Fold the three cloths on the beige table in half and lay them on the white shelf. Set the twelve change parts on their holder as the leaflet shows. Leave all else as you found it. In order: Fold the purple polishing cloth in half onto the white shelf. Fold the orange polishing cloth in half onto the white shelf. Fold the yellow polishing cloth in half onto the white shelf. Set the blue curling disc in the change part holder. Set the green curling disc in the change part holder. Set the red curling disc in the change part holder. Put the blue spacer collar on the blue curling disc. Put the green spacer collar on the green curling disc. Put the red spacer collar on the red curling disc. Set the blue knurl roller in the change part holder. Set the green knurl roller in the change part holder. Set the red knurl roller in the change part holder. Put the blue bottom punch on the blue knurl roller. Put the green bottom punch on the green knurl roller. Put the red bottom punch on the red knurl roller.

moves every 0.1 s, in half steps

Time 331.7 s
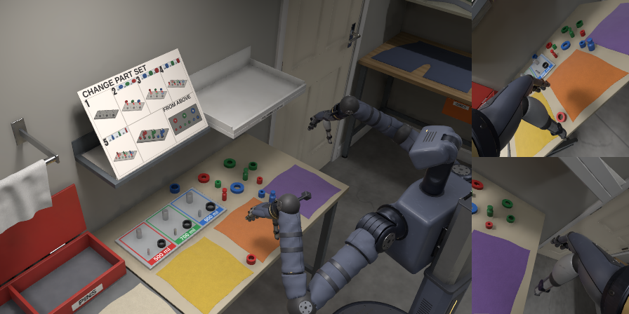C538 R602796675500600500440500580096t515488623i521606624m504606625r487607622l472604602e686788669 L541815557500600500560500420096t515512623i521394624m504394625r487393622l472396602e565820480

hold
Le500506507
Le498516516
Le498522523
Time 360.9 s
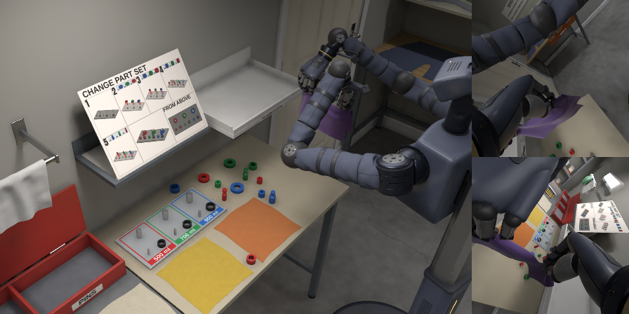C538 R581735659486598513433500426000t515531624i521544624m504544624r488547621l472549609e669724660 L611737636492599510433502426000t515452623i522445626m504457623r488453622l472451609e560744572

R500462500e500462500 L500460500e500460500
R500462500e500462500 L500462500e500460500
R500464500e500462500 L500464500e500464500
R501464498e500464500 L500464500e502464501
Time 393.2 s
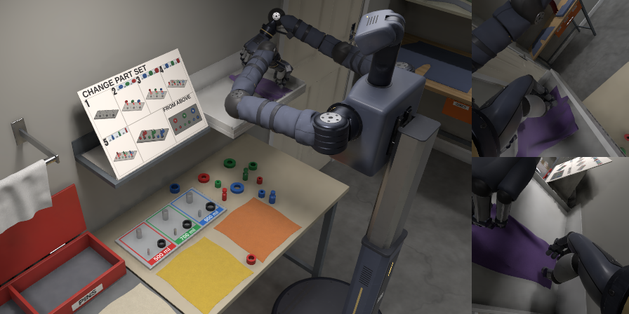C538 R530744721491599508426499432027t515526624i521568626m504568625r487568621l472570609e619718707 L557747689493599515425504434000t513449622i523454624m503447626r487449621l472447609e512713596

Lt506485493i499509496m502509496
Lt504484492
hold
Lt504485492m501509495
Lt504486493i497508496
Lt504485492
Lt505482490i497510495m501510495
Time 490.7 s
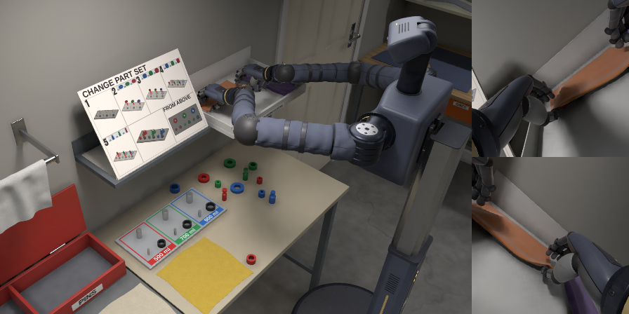C538 R518753696462587532430450551027t515526624i521568626m504568626r488568622l472570609e631732693 L486753659462587532561550439027t515474625i521432626m504432625r488432622l472430609e520706549

R502500497 L504500495
R505498496 L505500494
R508498493 L508500493
R512500491 L510498493
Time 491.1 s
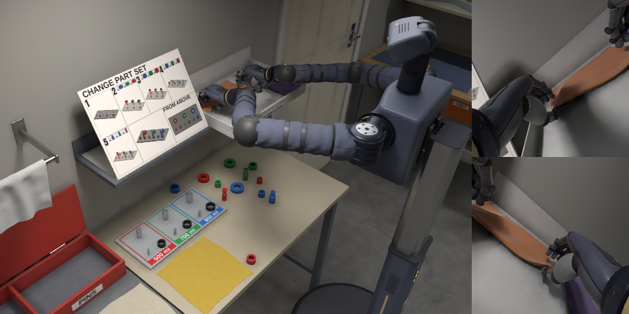C538 R519753695462587532430450551027t515526624i521568626m504568626r488568622l472570609e632732693 L488753658462587532561550439027t515474625i521432626m504432625r488432622l472430609e519706548

R514500488 L513498490
R517498488 L516498485
R519498484e511496506 L519498484
R520496483 L520498483
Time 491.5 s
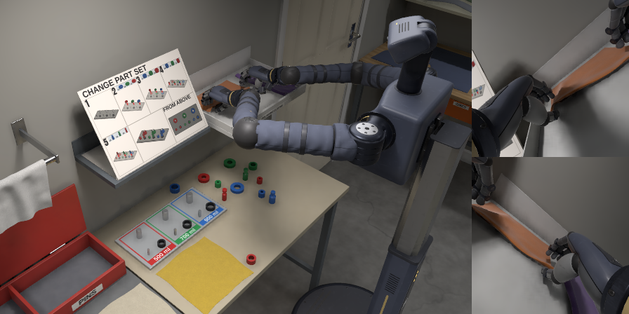C538 R523753692462586532430450551027t515526624i521568626m504568626r488568622l472570609e634733694 L491753655462587532561550439027t515474625i521432626m504432625r488432622l472430609e519706545

R522494481 L522496481
R523492480 L523490480
R526486479 L523484480
R528478476e506502502 L530478477e498484479
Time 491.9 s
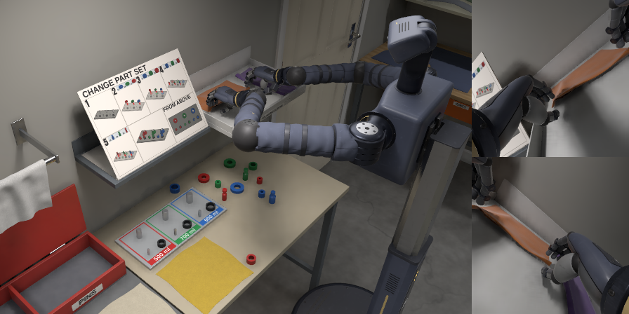C538 R528750688462586532430450551027t515526624i521568626m504568626r488568622l472570609e637733695 L496750650462587532561550439027t515474625i521432626m504432625r488432622l472430609e519705541

R530470473e508488509 L533470472e498478476
R537460468e509478512 L537460468e503476472
R542452464 L542454464e502472471
R544450461 L546452462
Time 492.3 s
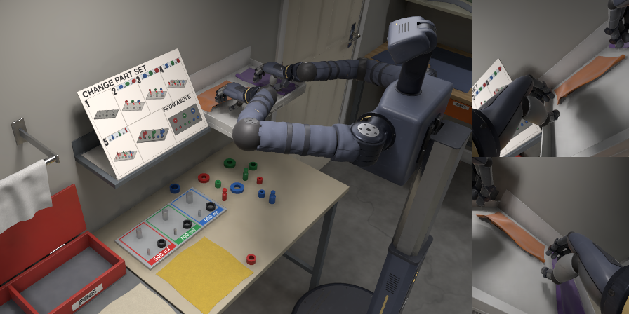C538 R537741681461586532430450551027t515526624i521568626m504568626r488568622l472570609e638730697 L505741643462587532561550439027t515474625i521432626m504432625r488432622l472430609e519700535

R547454460 L547454460
R534466471 L534466471
R515486486 L514486488
L501498498
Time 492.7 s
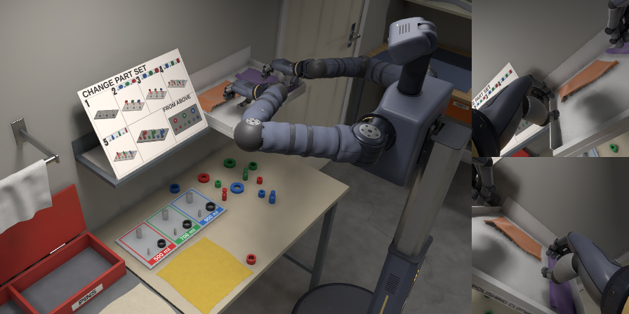C538 R543735675461586532430450551027t515526624i521568626m504568626r488568622l472570609e639728698 L511735638462587532561550439027t515474625i521432626m504432625r488432622l472430609e519697530

R498502503
hold
hold
L503498500
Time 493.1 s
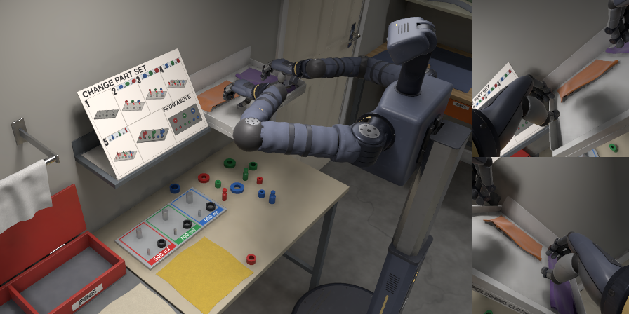C538 R543736676462587532430450551027t515526624i521568626m504568626r488568622l472570609e639728698 L511736638462587532562550439027t515474625i521432626m504432625r488432622l472430609e519697530

R503498500 L502498501
L500498503
R500500500
Re502492501
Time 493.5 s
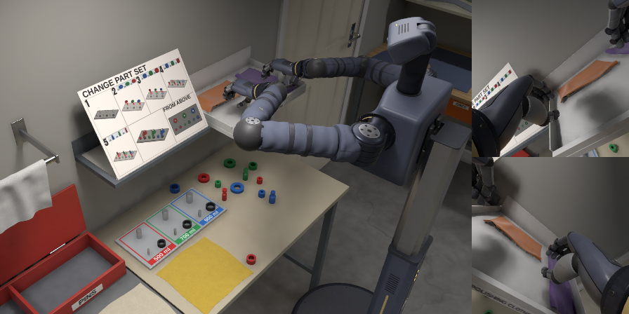C538 R543736676462587532430450551027t515526624i521568626m504568626r488568622l472570609e639728698 L511735638462587532562550439027t515474625i521432626m504432625r488432622l472430609e519697531

hold
R499498502498500499500 L500502500
R489500512495502494500 L495508504503500502500
R476502525492502491500 L484514511505500504500
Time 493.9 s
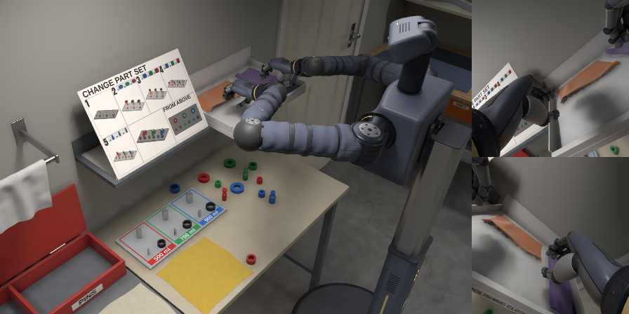C538 R541735677465589530429454553027t515526624i521568626m504568626r488568622l472570609e638727698 L510736639461586533561551439027t515474625i521432626m504432625r488432622l472430609e519697531

R464508538488502486500 L474520518505498506500
R456512545483504482500 L469526524507498508500
R456516545482504481500 L468530526510498507500
R459522542480504480500 L466530525510498507500e498528519
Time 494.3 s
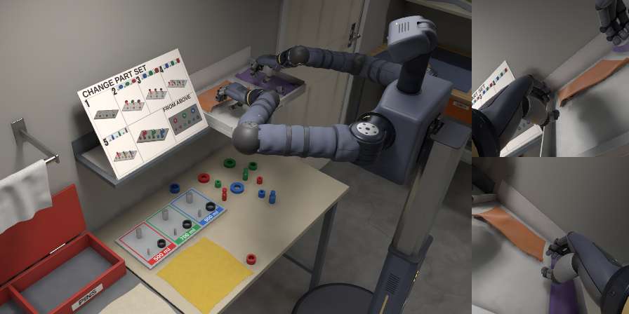C538 R533739686478596519425471559027t515526624i521568626m504568626r488568622l472570609e633725696 L503742644456582537559557443027t515474625i521432626m504432625r488432622l472430609e518703534

R460526540480504480500 L466530529508498509500e499522522
R462528537482504481500 L464532531508498509500
R466534535486504485500 L462534531508500506500
R470536530493502492500 L463530530505500504500
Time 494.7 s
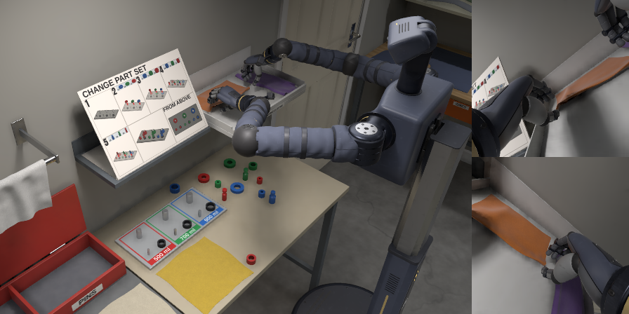C538 R525746694492599507424489564027t515526624i521568626m504568626r488568622l472570609e625723692 L494749651452577541556563447027t515474625i521432626m504432625r488432622l472430609e519709539

R479534522497502498500 L472526524
R488526513e495500496 L481516518
R496518505e500500500 L485506514502500501500
R500512500 L486500512
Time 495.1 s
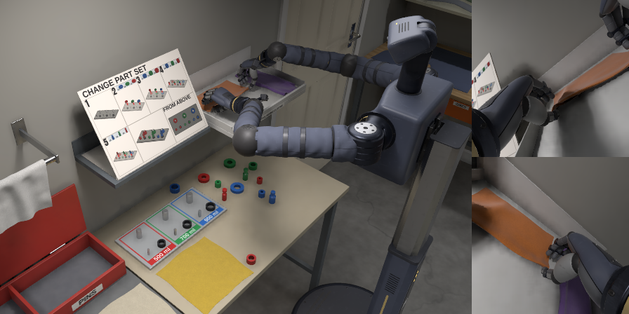C538 R522751696492599506424490565027t515526624i521568626m504568626r488568622l472570609e623723691 L490752655451577541556564448027t515474625i521432626m504432625r488432622l472430609e519712544

R500512500 L487500510
R500512500 L486500512
R500512500 L486502512e502496511
R500510500 L489502512e501494508
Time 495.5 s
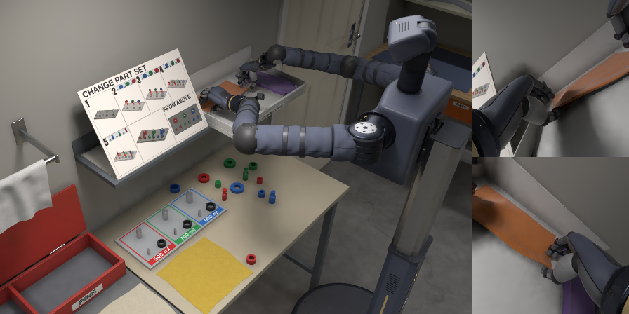C538 R522754696492599507424490565027t515526624i521568626m504568626r488568622l472570609e624725691 L487753658451577542556564448027t515474625i521432626m504432625r488432622l472430609e519712546

R500508500 L492500507
R500506500 L495500504
R500502500 L496498502
hold
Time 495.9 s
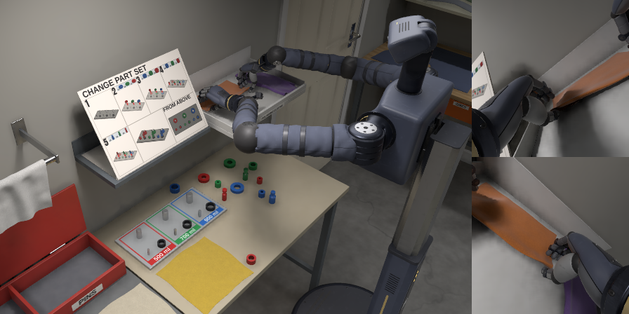C538 R522755696492599507424490565027t515526624i521568626m504568626r488568622l472570609e624725690 L486753659451577542556564448027t515474625i521432626m504432625r488432622l472430609e520712547

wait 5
R500502500 L499500502
hold
hold
Ri500498500m500499500r500499500l500499500 Lt500498500i500502500r500501500l500501500
R497502500t500504500i500494500m500494500r500495500l500495500 Lt500494500i500506500m500504501r500505500l500505500
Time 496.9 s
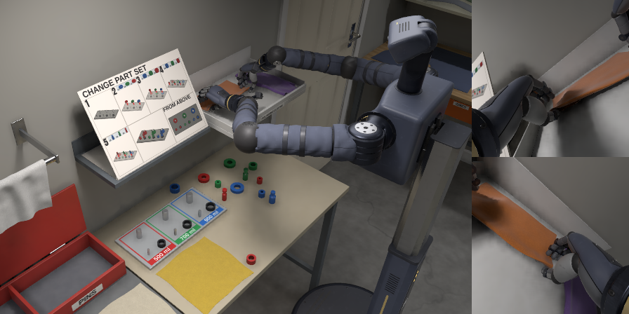C538 R522755696492599506424490565026t515526624i521567626m504567626r488568622l472570609e624725690 L485753659451577542556564448026t515473625i521433626m504432625r488432622l472430609e520712548

Ri500494500r500495500 L498502499t500494500
Rt500505500i500494500m500494500r500495500l500495500 L500502497t500494500i500506500m500505500r500505500l501505500
R498502499t500504500i500494500m500494500r500495500l501495500 Lt500494500i500506500m500506500r500505500l501506500
Rt500504500i500494500m500494500r500495500l501495500 L501502498t500495500i500506500m500506500r500505500l500505500
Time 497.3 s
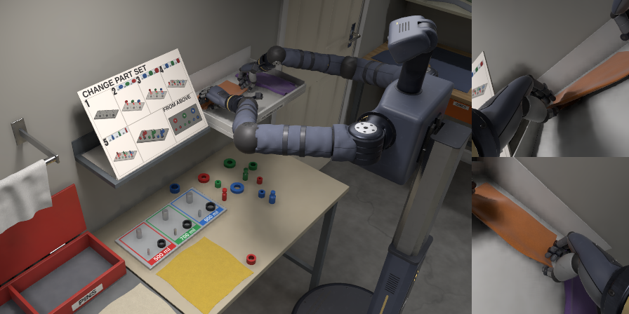C538 R522756696492599506424490565014t515531624i521560626m504560626r488561622l472563609e623725690 L485753659451577542556564448012t515466625i521440626m504438626r488439622l473437609e520712547

Rt500504500i500493499m500494499r500495500l500495500 Lt500494500i500506500m500506500r500505500l500505500
Rt500504500i500493499m500494499r500494500l500495500 L501502498t500494499i500506499m500506499r500505500l500505500
R499502502t500504500i500494500m500495500r500494500l500495500 L501502498t500494499i500507499m500506499r500505500l500505500
Rt500505500i500496500m500495500r500494500l500495500 L503502500t500494500m500506500r500505500l500505500
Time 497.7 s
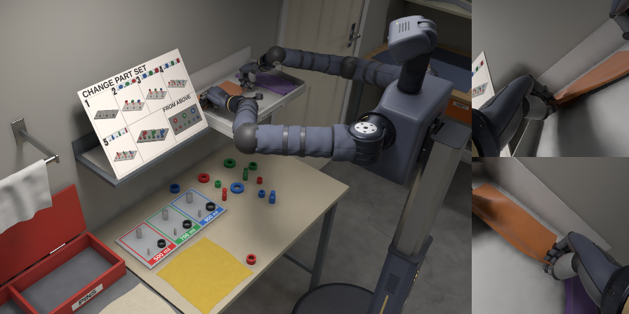C538 R522756696492599506424490565002t515535624i521552626m504552625r488554622l472557609e623725690 L486753658451577542556564448000t515461625i521446626m504446625r488445622l472443609e519712547

Rt500505500i500495499m500495500r500494500l500495500 L503502500i500506499m500505500r500505500l500505500
Rt500506500m500495500r500495500l500495500 L501502498t500497499i500507498m500506499r500505500l500506500
Rt500507500l500495500 L500502500t501488496i499508498m500504498r500505500
R500504500t500506499i499498499m500499499 Lt503472488i498515494m501508496
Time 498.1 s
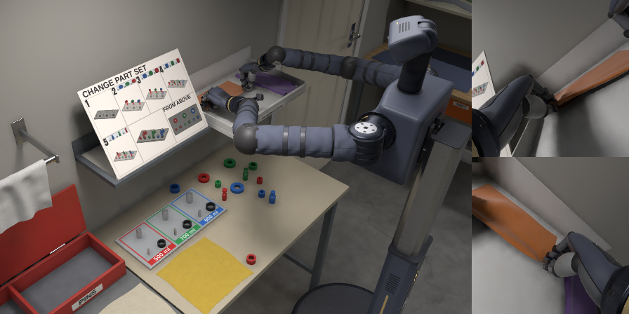C538 R522755696492599507424490564000t515537626i522550626m504548626r488548622l472550609e623725690 L486753658451577542556564448000t515462626i522448626m504449626r488451622l472450609e519712547

Rt502520493i498489496m501494497 Lt505458478i497522489m501511493
Rt504534483i498481491m501490494 Lt506455475i496523488m501512493
Rt506543475i497476487m502487493 Lt506455475
Lt507457476i497525488
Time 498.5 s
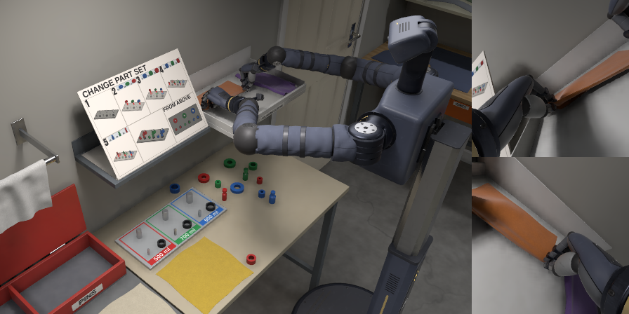C538 R522756696492599506424490564000t515540625i521550625m502547625r488547622l472549609e623725690 L486754658451577542556564448000t513458625i522448626m502449626r488453622l472451609e520712547

L498500499i496524488
Rt506540477
Ri496477488
hold
R500498503502500501500 L498498499498500499500
R500492503503500502500 L497492500497500498500
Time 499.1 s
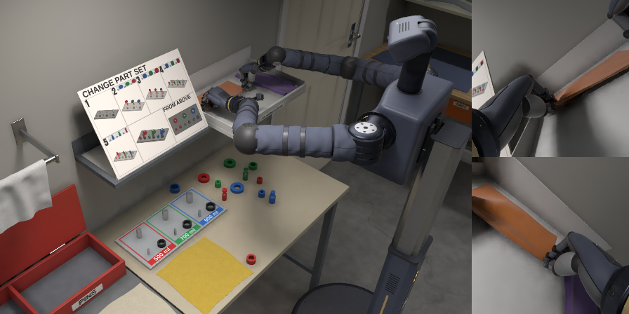C538 R522755696492599507424489564000t515541625i522549625m503547625r488547622l472549609e623725690 L486753658451577541556564447000t513458625i522448626m502449626r488453622l472451609e519712547

R499484502505500504500 L497486500495500494500
R499478502505500506500 L499480502493500492500
R499476502507500508500 L496476502492500491500
R499476504507500508500 L498478503492500491500
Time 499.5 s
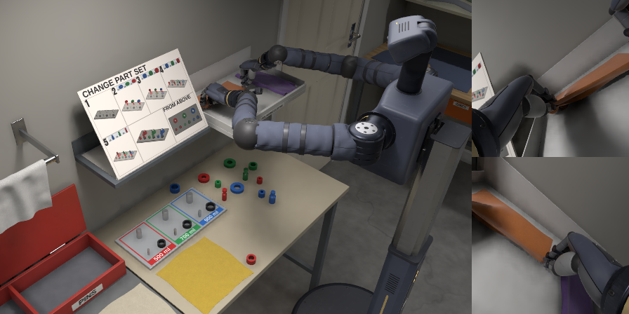C538 R521751697487599511425483564000t515541624i522549625m503546625r488547622l472549609e624725691 L486750658456582538560558444000t513457625i522448626m502448626r488453622l472451609e519707547

R496476505507498508500 L496478505493500492500
R496478505507498508500e503500502 L494478505493500492500e503468510
R496480505507498508500e504494505 L494480505493500492500
R496486505 L495484504496500495500
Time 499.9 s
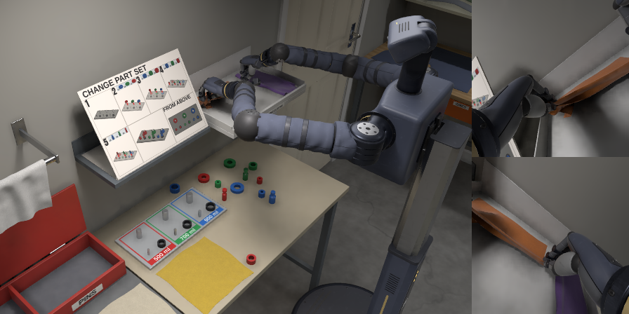C538 R520746698482597516425476562000t515541624i522549625m503546625r488547622l472549609e625724692 L485745659461586533563551442000t513457625i522448626m502448626r488453622l472451609e520701549

R498492503503500502500 L499490502498500496500
R497496500
hold
hold
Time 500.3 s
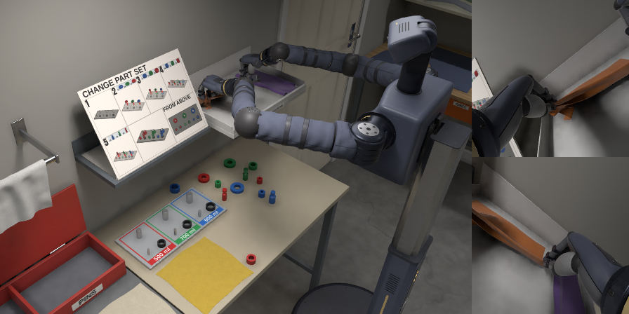C538 R520745698481597517425474561000t515541624i522549625m503546625r488547622l472549609e625723692 L485744660462587532564550441000t513457625i522448626m502448626r488453622l472451609e520700550

R500498500 L498498499
R498490503500500503500 L496490502498500499500
R494478508502500504500 L494478505495500496500
R489470512503500502500 L490468510495500494500
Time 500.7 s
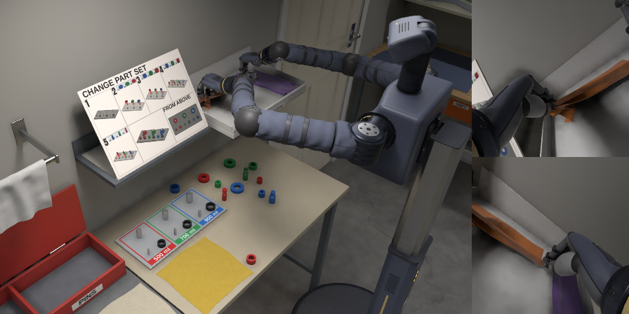C538 R519743699479596518426473561000t515541624i522549625m503546625r488547622l472549609e625722692 L484742660463588531564548440000t513457625i522448626m502448626r488453622l472451609e520698550

R485466514505500504500 L486464512493500492500
R481464516504500505500 L482464514493500492500
R480464517 L481466516493500492500
R478468519502500501500 L480468517493500492500
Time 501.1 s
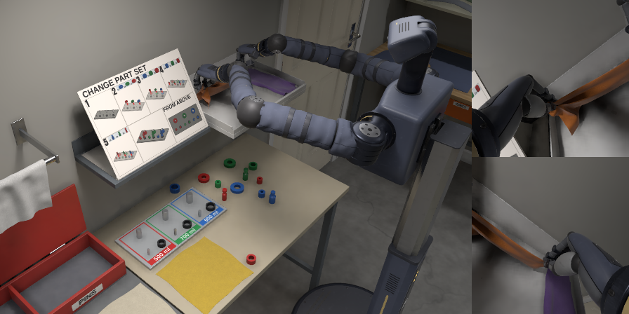C538 R514735703477595519426470560000t515541624i522549625m503546625r488547622l472549609e621718690 L480735663469591526567541438000t513457625i522448626m502448626r488453622l472451609e522693555

R477468520 L478470519495500494500e512476534
R476468522 L476468519495500494500
R476466522 L476468519495500494500
R478466519 L478468519496500495500
